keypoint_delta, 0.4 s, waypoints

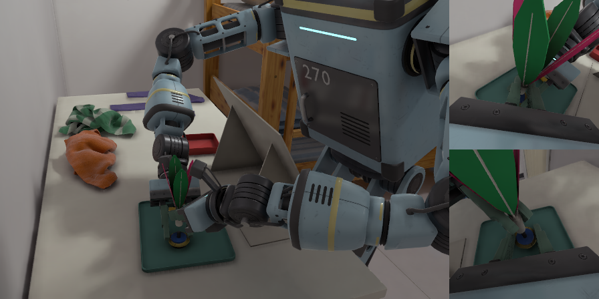R -79 517 640, 17 55 -82, -98 -1 -21, 38. L -79 466 642, -67 52 53, 62 0 79, 13. Base. Camera 549, 2 44 90, 100 -4 0

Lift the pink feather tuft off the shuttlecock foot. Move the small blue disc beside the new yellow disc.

R501497500498506504498506504 L498500498494500490510500511 B500500500
